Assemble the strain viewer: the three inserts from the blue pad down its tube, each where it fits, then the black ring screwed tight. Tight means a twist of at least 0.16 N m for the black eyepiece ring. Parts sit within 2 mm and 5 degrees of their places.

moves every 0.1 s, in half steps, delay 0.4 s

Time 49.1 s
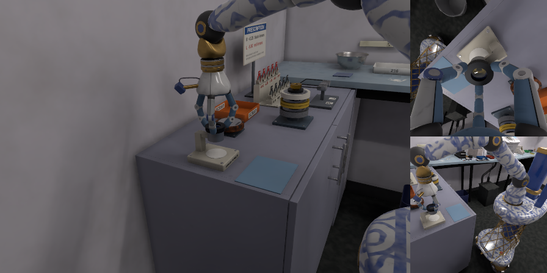C524 R505573436500600500529500596049t500469646i529517646m473517646e562492381

R502504501499606497500
R503504502499602497500t500512496i484491494m515491494
R503504502501584498500t500504499i494497499m505497499
R503502502501558498500t500499500i500501500m500501500
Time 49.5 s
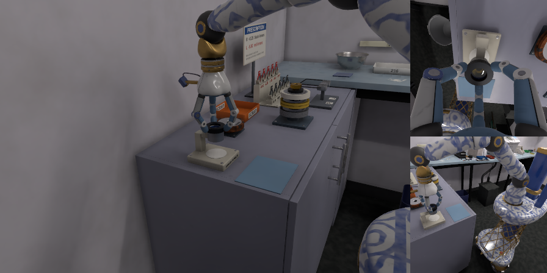C524 R505573436500600500588500547049t500469646i528517646m472517646e560492379

R502502501500512500500t500499500i501501500m499501500
R502502501500466500500t500499500i502501500m499501500
R502500501500428500500t500498500i502501500m499501500
R500498500500406500500t500498500i502501500m498502500
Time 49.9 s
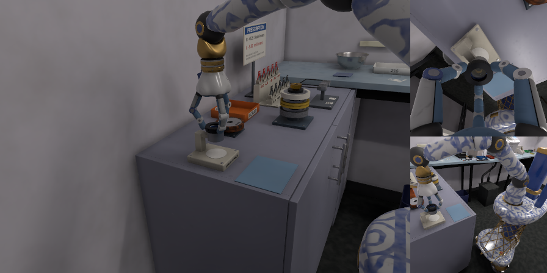C524 R505573436500600500597500478050t500468646i529516646m472516646e557492376

R498500499499396502500t500498500i502501500e519500519
R500498500499394502500m499501500
R502498501499394502500
R500500500500394500500t500499500
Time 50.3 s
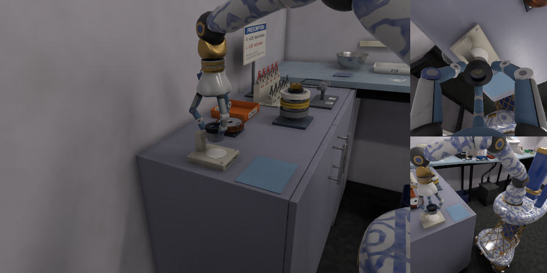C524 R506574436500600500600500495055t500465647i530518646m469518646e557492376

R498500499500394500500m499500500
R498500499499394502500
R500500500499394502500
R502500501499394502500
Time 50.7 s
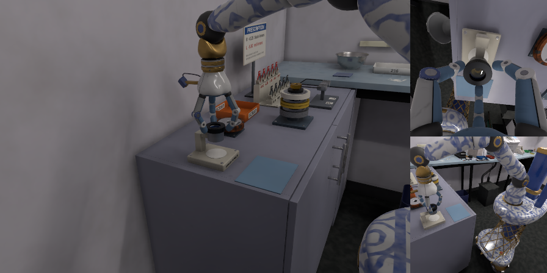C524 R506573436500600500574500567059t500463647i532519646m468519646e561492380

R500500500499394502500
R501498498499396502500
R501498498499394502500e519504519
R500500500500394500500
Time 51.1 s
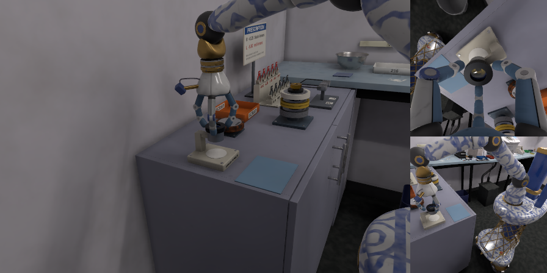C524 R505574436500600500505500600059t500462647i532519646m467519646e563492382

R500500500500394500500
R500500500499394502500
R500500500499396502500
R500500500501396503500
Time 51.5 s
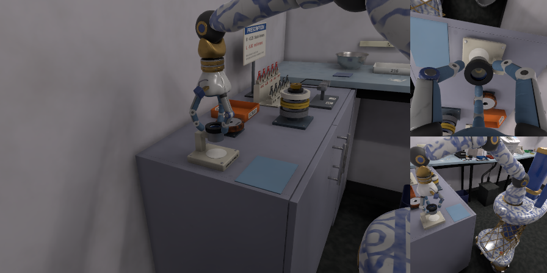C524 R505573436500600500432500573060t500462647i532519646m467519646e567493386

R498500499499394502500
R500498500500394500500
R500498500500394500500e514512518
R500500500500394500500
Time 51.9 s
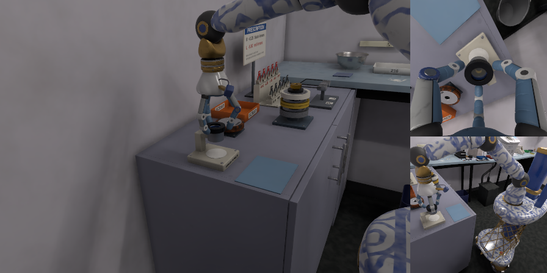C524 R506574436500600500400500504060t500462647i532519646m467519646e569494389

R502500501499394502500
R500500500499394502500
R500500500501394503500
R500498500502398501500t500503500i498499500m502498500
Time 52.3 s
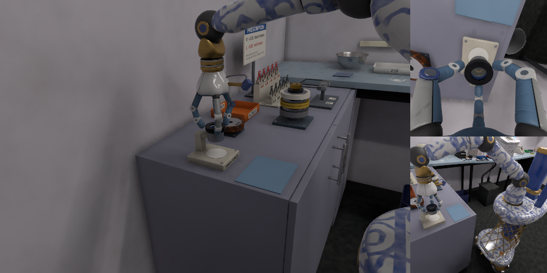C524 R505573436500600500427500431060t500462647i532519646m467519646e572496392

R500498500500416500500t500505500i496498500m504497500
R500500500500440500500t500505500
R500500500500468500500t500505500i496498500m504498500
Rt500501500i499499500m501500500
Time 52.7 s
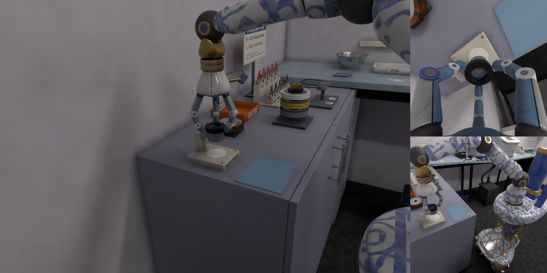C524 R505574436500600500498500400060t500462647i532519646m467519646e575499395

R500500500500498500500t500507498i492494498m509496498
Rt500513495i484490494m516491494
Rt500517494i479487491m521488491
R500500500500504500500
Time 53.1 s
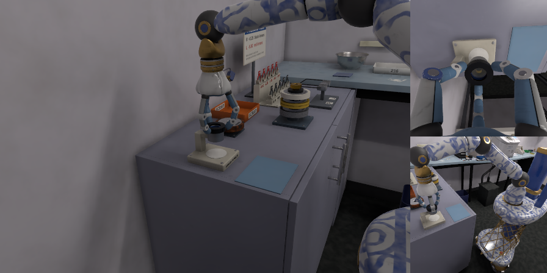C524 R506574436500600500543500410052t500467647i529518647m470517647e576500397

R500498500500522500500i480487491m520489492
R500498500500546500500
R500498500500572500500e499494494
R500500500500592500500
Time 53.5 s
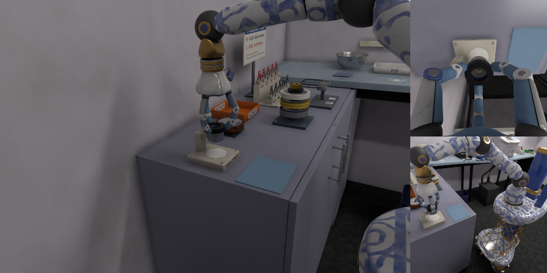C524 R505574436500600500544500410049t500468646i528517646m472516646e576500397

R500500500500600500500
R500500500501604498500
R500500500501604498500
R500500500500604500500
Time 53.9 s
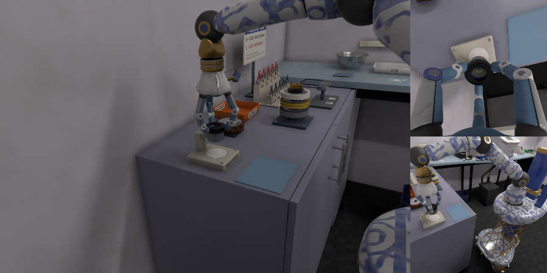C524 R505574436500600500513500401049t500468646i528517646m472516646e575499396

R500500500500604500500
R500500500498604499500e490496489
R500500500498602499500
R500500500501604498500
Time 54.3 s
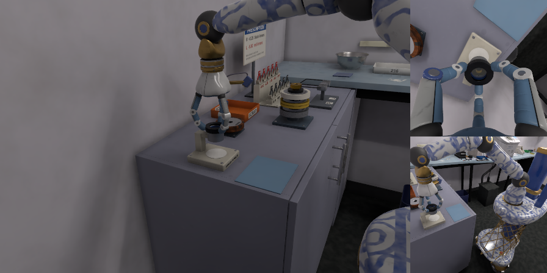C524 R505574436500600500441500419049t500468646i529517646m473516646e573497393

R500500500501602498500
R500500500501604498500
R500500500500604500500
R500500500500604500500m518489492
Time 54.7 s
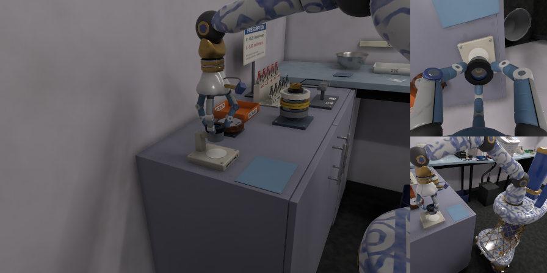C524 R506574436500600499401500483049t500468646i529516646m473516646e570495390

R500502500501602498500e489498491
R500502500499602497500
R500502500500604500500
R500502500500604500500
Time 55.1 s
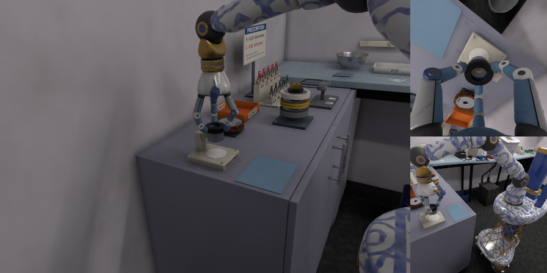C524 R506574436500600500418500557049t500468646i528516646m473516646e567493386

R500500500501604498500
R499502502499602497500
R499502502501604498500
R500502500501604498500
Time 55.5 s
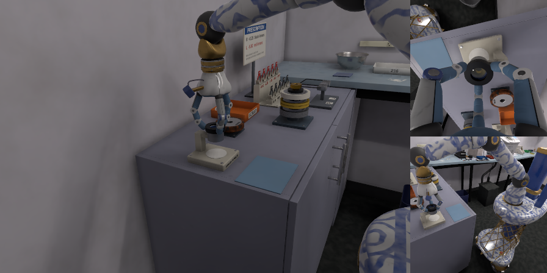C524 R506574436500600500481500598048t500468646i528516646m472516646e565492384

R500502500500604500500
R502502501500604500500
R502502501499602497500e489502491
R501502503499600497500t500513496i486490495m514492495
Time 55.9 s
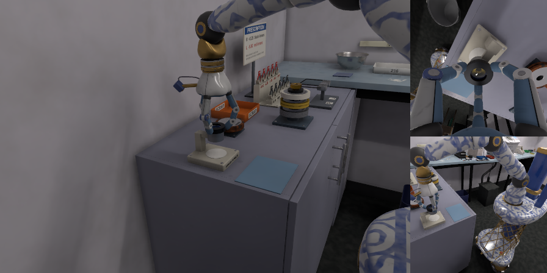C524 R505574436500600500555500584049t500468646i528516646m472515646e561492380

R501502503501582498500t500504499i495497499m505497499
R502502501501554498500t500499500i501500500m500501500
R502502501500510500500t500499500i501501500m499500500
R500502500500464500500t500499500i501501500m499501500
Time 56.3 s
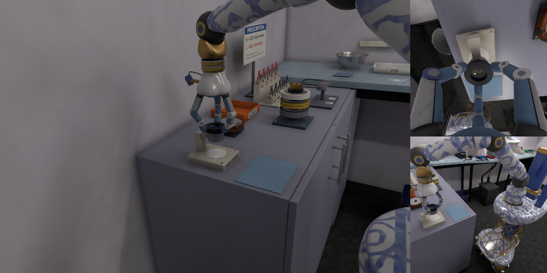C524 R505574436500600500598500522049t500468646i528516646m472515646e559492378

R500500500500426500500t500498500i502501500m499501500
R500500500499404502500t500497500i503501500m498502500
R500500500499396502500i502501500
R500498500499394502500
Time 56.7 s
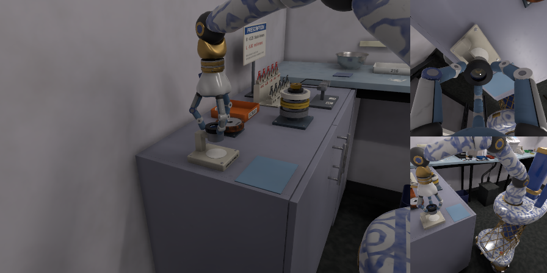C524 R505574436500600500599500483052t500466647i529517646m470516646e557492376

R500498500499392502500i501500500
R502500501499392502500m500501500
R500500500501392503500e519502519
R498500499501392503500
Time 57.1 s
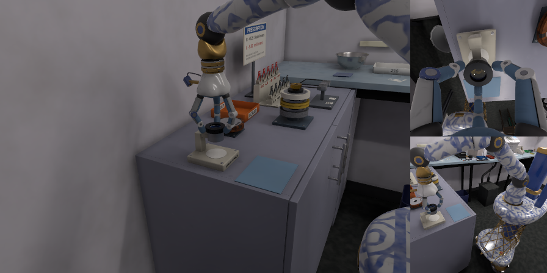C524 R505574436500600500589500546058t500463647i532519646m468518646e559492379

R500498500500394500500
R500498500500394500500
R500500500499394502500
R501500498499392502500m499500500
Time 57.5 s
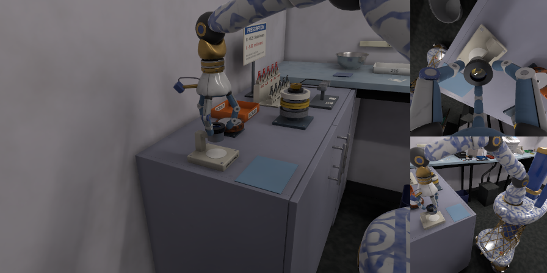C524 R505574436500600500528500596059t500462647i532519646m468519646e563492382

R500500500500392500500
R500500500500394500500
R500500500499394502500e518508521
R500498500499392502500
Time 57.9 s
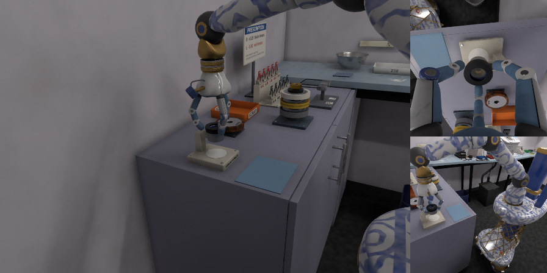C524 R505574436500600500452500588059t500462647i532518646m468519646e566493385

R500498500499394502500
R500500500500392500500
R500500500500392500500
R500500500499394502500
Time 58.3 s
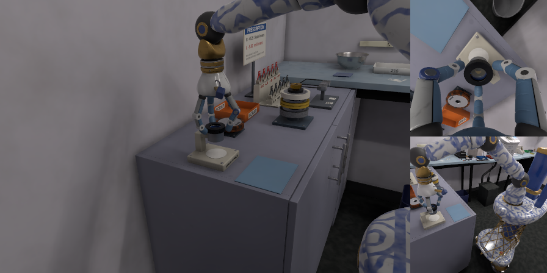C524 R505574436500600500403500526059t500462647i532518646m467519646e569494388

R500500500499394502500
R500500500502392501500
R501498498502394501500e515512517
R501498498499392502500
